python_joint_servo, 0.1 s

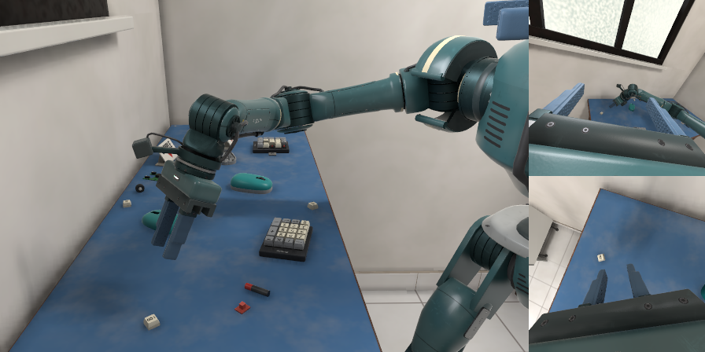R joints 73 40 -65 81 -120 78 32, 634 -247 98, 46 4 -89, 8 -100 0, 36. L joints 61 38 -14 130 -108 68 23, 428 96 431, 62 -78 -7, -78 -62 3, 110. Torso joints 355. Base. Camera 782 311 444, -46 -80 -38, -86 51 0
right.servo_j([1.270, 0.699, -1.126, 1.415, -2.091, 1.364, 0.556])
right.gripper.move(0.036)
left.servo_j([1.066, 0.662, -0.250, 2.272, -1.884, 1.185, 0.396])
left.gripper.move(0.110)
torso.move(0.355)
base.move(0.000, 0.000, 0.000)

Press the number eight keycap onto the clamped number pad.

right.servo_j([1.273, 0.552, -1.153, 1.235, -2.128, 1.287, 0.503])
left.servo_j([1.067, 0.661, -0.251, 2.272, -1.884, 1.185, 0.396])
